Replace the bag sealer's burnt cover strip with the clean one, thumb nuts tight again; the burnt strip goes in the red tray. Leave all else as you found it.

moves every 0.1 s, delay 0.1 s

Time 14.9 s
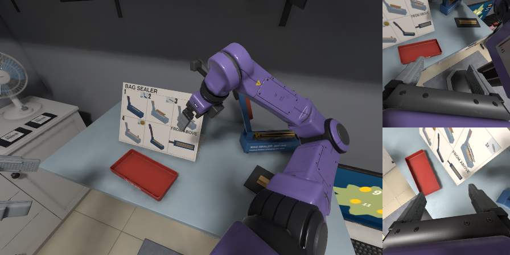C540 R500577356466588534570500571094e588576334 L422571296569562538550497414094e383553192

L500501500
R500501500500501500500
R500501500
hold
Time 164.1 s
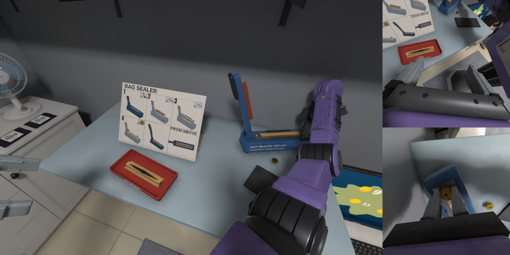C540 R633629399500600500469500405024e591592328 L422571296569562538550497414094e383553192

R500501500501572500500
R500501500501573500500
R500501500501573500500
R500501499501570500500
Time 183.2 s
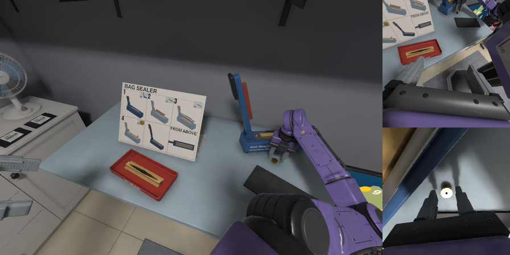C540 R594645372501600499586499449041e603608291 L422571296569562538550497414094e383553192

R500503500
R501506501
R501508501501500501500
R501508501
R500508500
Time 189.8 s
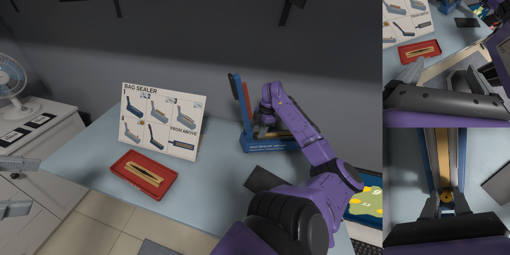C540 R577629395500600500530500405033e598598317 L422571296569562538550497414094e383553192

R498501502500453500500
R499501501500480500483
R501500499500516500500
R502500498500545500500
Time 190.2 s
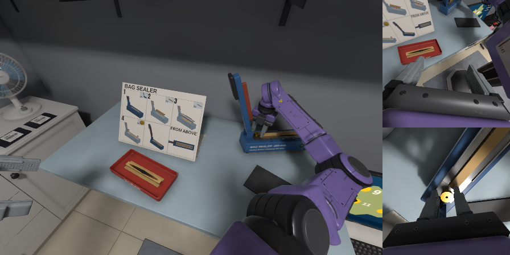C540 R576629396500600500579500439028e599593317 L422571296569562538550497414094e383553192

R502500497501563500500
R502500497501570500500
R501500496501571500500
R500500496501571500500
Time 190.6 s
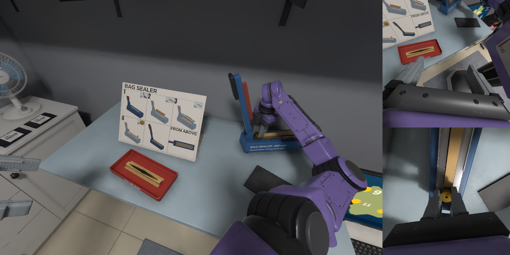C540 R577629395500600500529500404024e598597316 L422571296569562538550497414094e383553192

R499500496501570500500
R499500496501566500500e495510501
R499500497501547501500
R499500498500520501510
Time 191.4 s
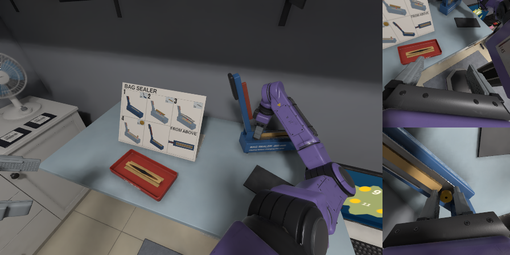C540 R577629394500600500449500414033e596602317 L422571296569562538550497414094e383553193

R500502504500430500500
R499501504500430500500
R499501503500430500500
R498500503500434500500
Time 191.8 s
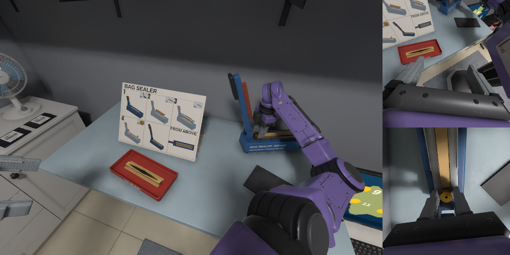C540 R577629395500600500530500404033e598597317 L422571296569562538550497414094e383553192

R498501502500453500500
R499501501500480500483
R501501499500516500500e501499499
R502501498501545500500
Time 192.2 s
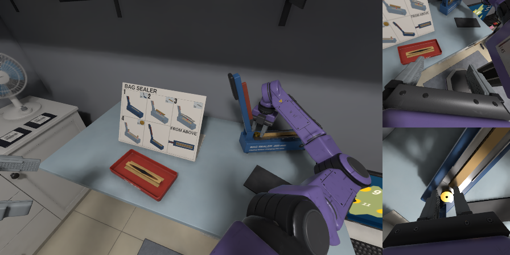C540 R576629396500600500579500439025e599594317 L422571296569562538550497414094e383553192

R502501497501563500500
R501501496500569500500
R501501496500570500500
R500501496500570500500
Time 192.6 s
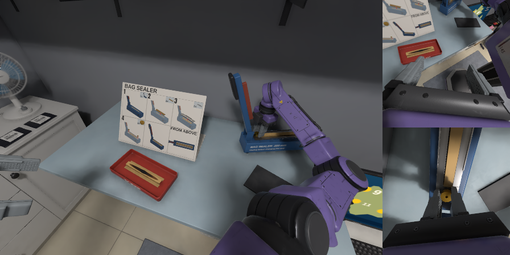C540 R577628395500600500529500404024e598597316 L422571296569562538550497414094e383553192

R499501496500570500500
R499501496500566500500
R499501497501547500500
R499501498501521500510
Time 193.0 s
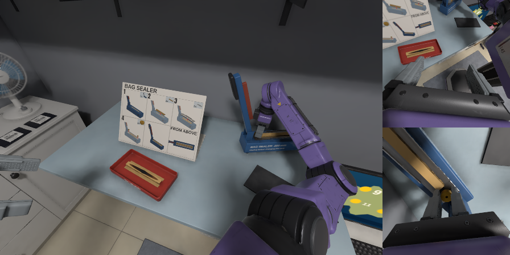C540 R577628394500600499449500414024e596602317 L422571296569562538550497414094e383553192

R500501499500484500509
R501500501500455500500e507485499
R502501503500437500500
R501501504500431500500
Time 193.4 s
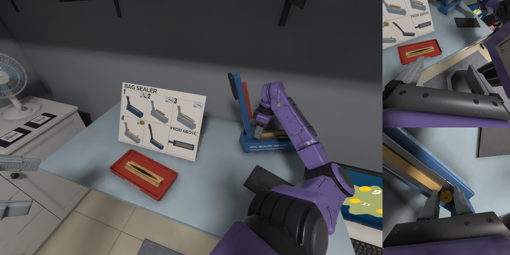C540 R577628394500600500449500414033e596602317 L422571296569562538550497414094e383553193

R500501504500430500500
R499500504500430500500
R498501503500430500500
R498501503500434500500
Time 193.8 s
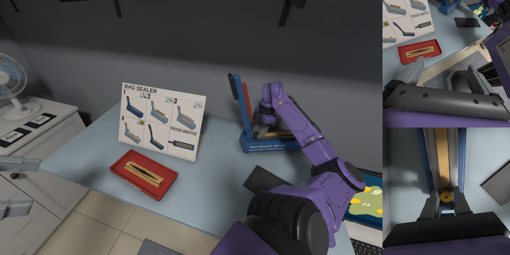C540 R577629395500600500530500404033e598597317 L422571296569562538550497414094e383553192

R498501502500453500500
R499501501500475500500
R500501500
hold
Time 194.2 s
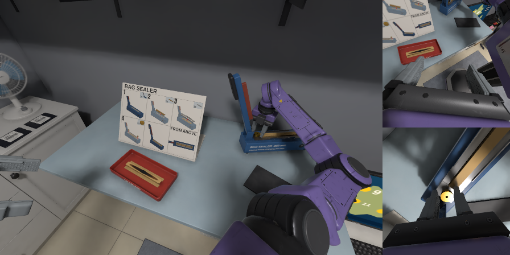C540 R576629396500600500579500439033e599594317 L422571296569562538550497414094e383553192

hold
R501501499500524500483
R502502498500547500500
R502502497500566500500
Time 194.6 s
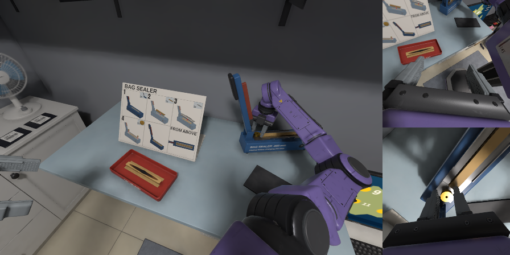C540 R576629396500600500577500437025e599594317 L422571296569562538550497414094e383553192

R502502497500570500500
R501502496501570500500
R500502496501570500500
R499502496500570500500
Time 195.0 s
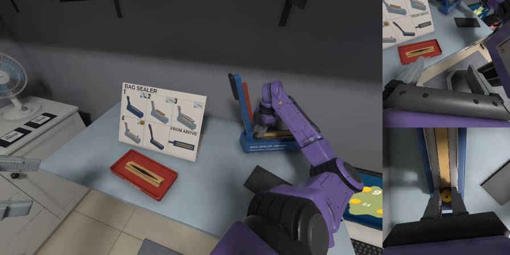C540 R577629395500600500509500400024e597599317 L422571296569562538550497414094e383553192

R499501496500567500500
R499501497500547500500
R499501498500521500510
R500501500500484501509
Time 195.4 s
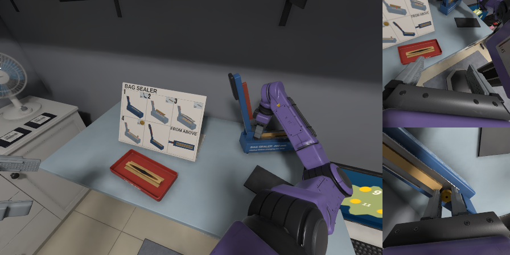C540 R577629393501600500436500423024e595604317 L422571296569562538550497414094e383553192

R501501501500455501500
R502501503500436500500e510482497
R501501504500431500500
R500501504500430500500
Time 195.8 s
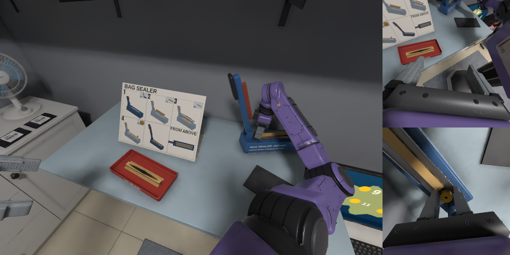C540 R577629394500600500468500405033e596602317 L422571296569562538550497414094e383553193

R499501503500430500500
R498501503500430500500
R498501503500434500500
R498501502500453500500
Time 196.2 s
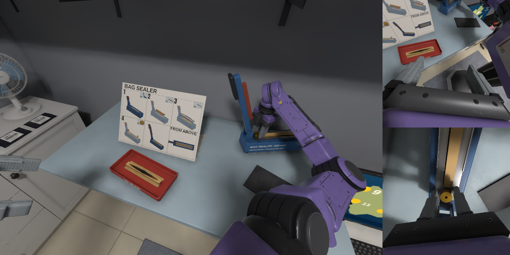C540 R577629395500600500549500413033e598596317 L422571296569562538550497414094e383553192

R499501501500479500483
R501501499500516500500
R502500498501545500500
R502500497501564500500
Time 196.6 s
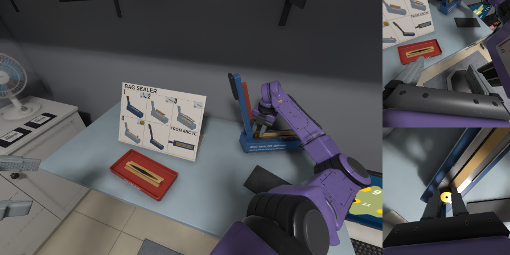C540 R576629396500600500576500435025e599594317 L422571296569562538550497414094e383553192

R502500497501570500500e497510499
R501500496501571500500
R500500496501570500500
R499500496500570500490
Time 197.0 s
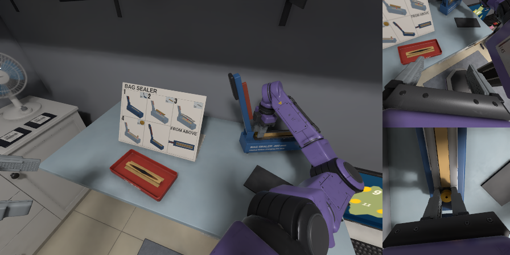C540 R577629394500600500508500400024e598599317 L422571296569562538550497414094e383553192

R499500496500566500500
R499500497501547500500
R499500498501521500510
R500500499500484500509
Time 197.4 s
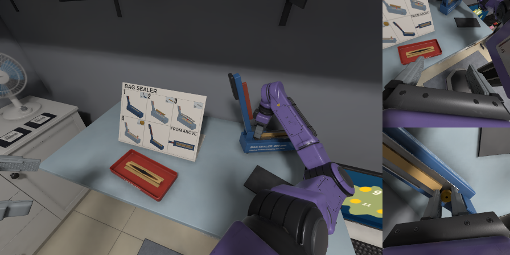C540 R577629393501600499436500423024e595603317 L422571296569562538550497414094e383553192

R501500501500455500500
R502501503500436500500
R501502504500430500500
R500502504500430500500
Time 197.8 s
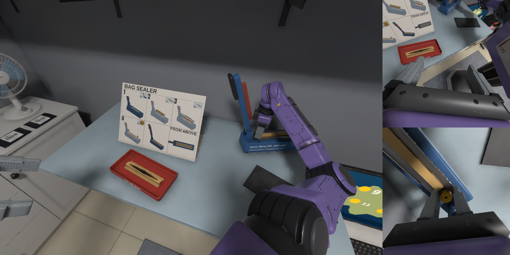C540 R577629394501600500468500405033e596602317 L422571296569562538550497414094e383553193

R499501503500430500500
R498500503500430500500
R498501502500434500500
R498501502500453500500
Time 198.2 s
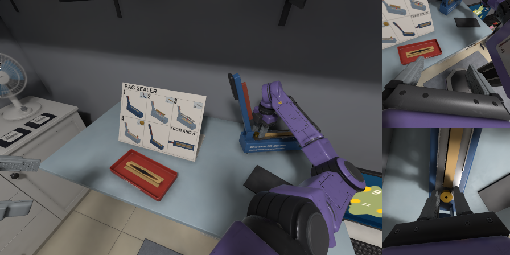C540 R577629395500600500549500413033e598597317 L422571296569562538550497414094e383553192

R499501501500480500483
R501501500500516500500e501498499
R502501498500545500500
R502501497500563500500
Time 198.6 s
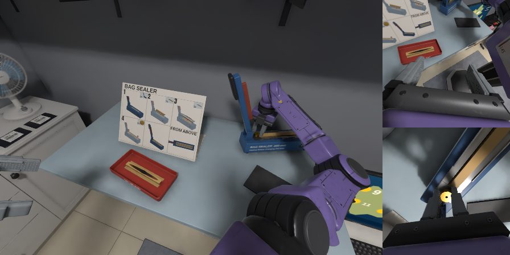C540 R576629395500600500576500435025e599595317 L422571296569562538550497414094e383553192

R502501497500570500500
R501501496501571500500
R500500496501570500500
R499500496501570500500
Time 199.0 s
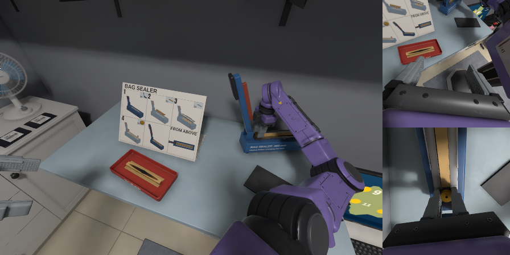C540 R577629394501600500508500400025e598599317 L422571296569562538550497414094e383553192

R499500496500566501500
R499500497501547501500
R499500498501521501510
R501500499500484500509
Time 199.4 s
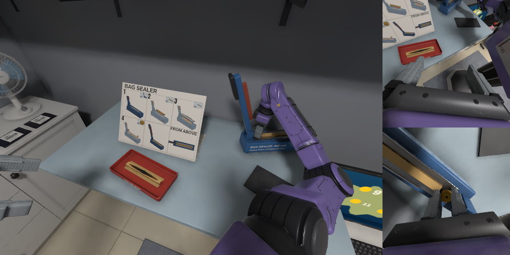C540 R577629393500600500437500423024e595604317 L422571296569562538550497414094e383553192

R501500501500455500500
R501501503499436500500
R500502504500431500500e509480500
R500501504500430500500
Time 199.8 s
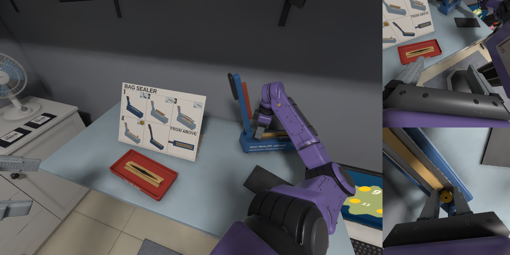C540 R577629394500600500468500405033e596602317 L422571296569562538550497414094e383553193

R500501503500430500500
R499500503500430500500
R498501503500434500500
R498501502500453500500
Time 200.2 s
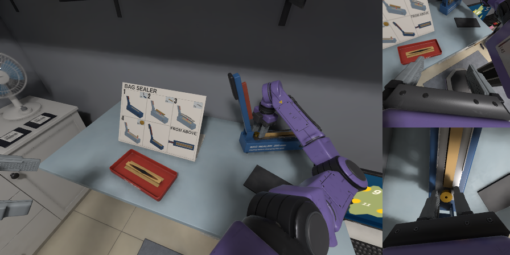C540 R577629395500600500549500413033e599596317 L422571296569562538550497414094e383553193

hold
R500501500500493500500
hold
hold
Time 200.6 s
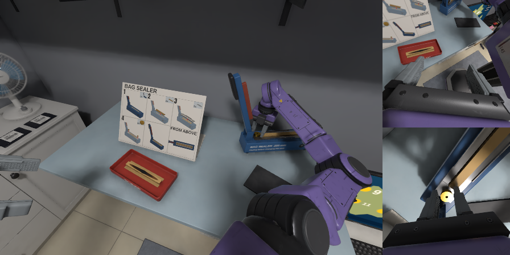C540 R576629396500600500580500440033e599593317 L422571296569562538550497414094e383553192

R500502499501523500483
R501502498501547500500
R501502497501565500500
R501502496500570500500
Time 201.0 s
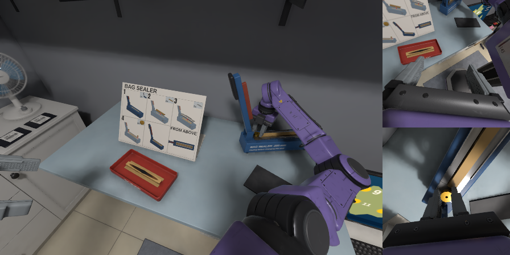C540 R577629395500600501566500424025e599595317 L422571296569562538550497414094e383553192

R500502496500571500500e495512500
R500502496501571501500e495512500
R499502496501571500490
R499502496501567500500
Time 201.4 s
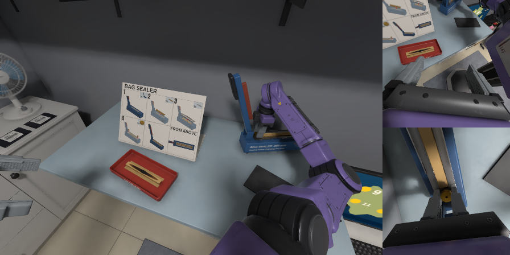C540 R577629394501600500488500401024e597600317 L422571296569562538550497414094e383553192

R499502497500547500500
R499502498500521501510
R500502499500484501509
R501501501500456500500
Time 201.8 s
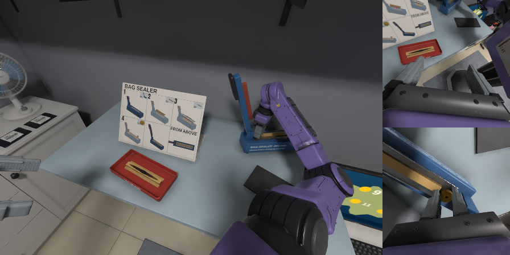C540 R577629393501600499433500425035e595604317 L422571296569562538550497414094e383553192

R501501503500437500500
R501500504500431500500
R500501504500430500500
R499500504500430500500
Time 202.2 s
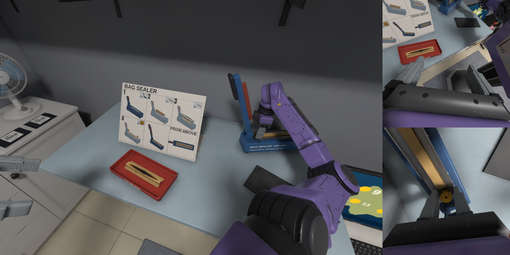C540 R577629394501600500488500401033e597600317 L422571296569562538550497414094e383553192

R498501503500430500500
R498501503500434500500
R499501502500453500500
R499501501500479500483
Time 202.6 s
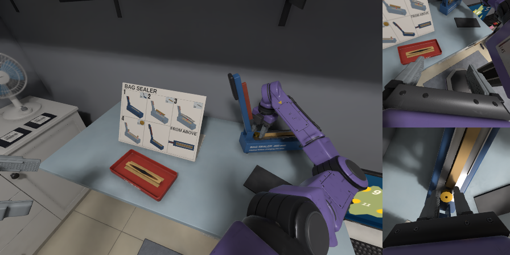C540 R576629395500600500565500424033e599596317 L422571296569562538550497414094e383553192

R501501499500516500500e501499499
R501501498501545500500
R502501497501564500500
R501501496501570500500
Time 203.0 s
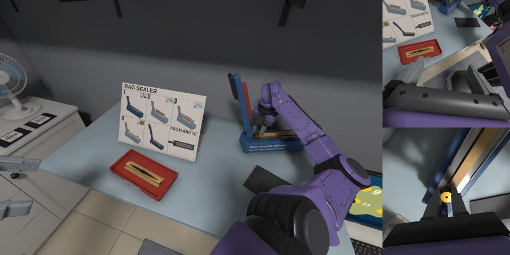C540 R576629395500600500565500424025e599595317 L422571296569562538550497414094e383553192

R500501496500570500500
R500501496500570501500
R499501496501570501500
R498501496501566501500
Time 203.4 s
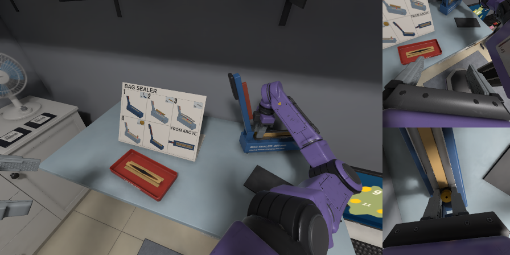C540 R577629394501600500488500401024e597600317 L422571296569562538550497414094e383553192

R499501497501547500500
R499501498500521500510
R500501499500484500509e504492499
R501501501500455500500
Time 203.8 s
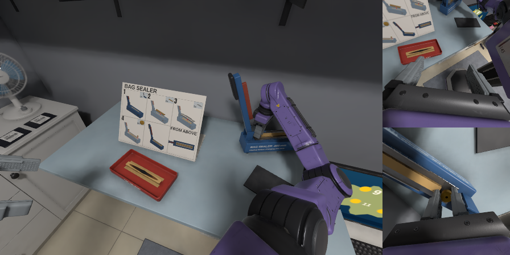C540 R577629393501600500433500426029e595604317 L422571296569562538550497414094e383553192

R501501503500436500500
R501500504500431500500
R500501504500430500500
R499501504500430500500
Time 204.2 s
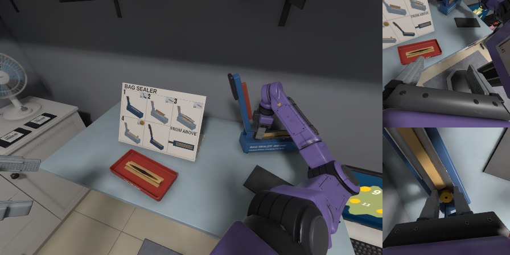C540 R577629394501600500488500401033e597600317 L422571296569562538550497414094e383553192

R498501503500430500500
R498501503500434500500
R499500502500453500500
R500501501500479500483
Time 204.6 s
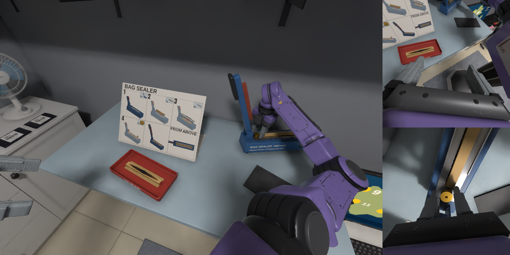C540 R576629395500600501565500424033e599595317 L422571296569562538550497414094e383553192

R501501499500516500500
R501501498500545500500e499504500
R501501497500564500500
R501501496500569500500
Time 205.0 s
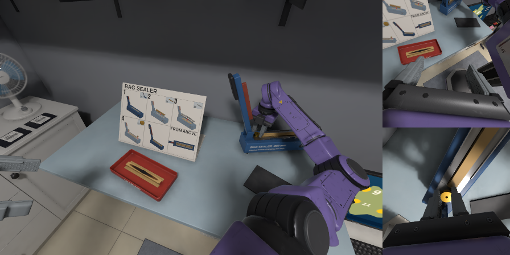C540 R577629395500600500565500424025e599595317 L422571296569562538550497414094e383553192

R500501496501570500490
R500501496501570500500
R499501496501570500500
R498501496501566500500
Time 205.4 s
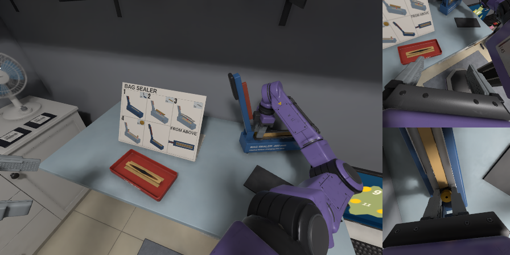C540 R577629394501600500488500401024e597600316 L422571296569562538550497414094e383553192

R498501497501547500500
R499501498500521501510
R500501499500484501509
R501501501500455500500
